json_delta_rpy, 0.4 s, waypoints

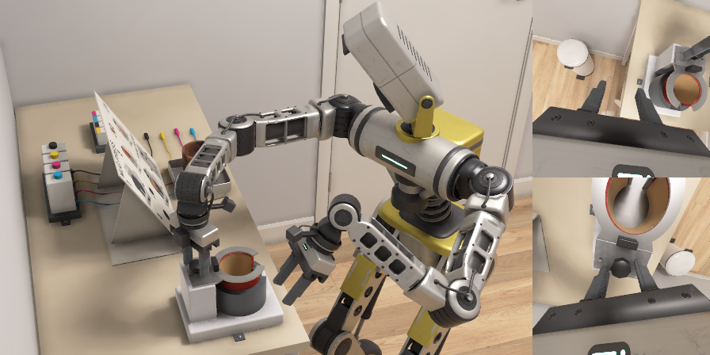R 583 -154 158, 0 0 -100, -2 100 0, 44. L 532 71 206, 52 -25 -82, -44 -90 0, 52. Base. Camera 1419 961 1355, -56 -60 -57, -73 68 1

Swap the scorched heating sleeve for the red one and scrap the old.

{"right": {"position": {"x": 0.0, "y": -0.1, "z": 0.0}, "rotation": {"roll": 0.1, "pitch": -0.1, "yaw": 0.1}, "grip": 0.04}, "left": {"position": {"x": 0.0, "y": -0.1, "z": 0.1}}, "base": {"forward": 0.0, "left": 0.1, "turn_left": 0.0}}
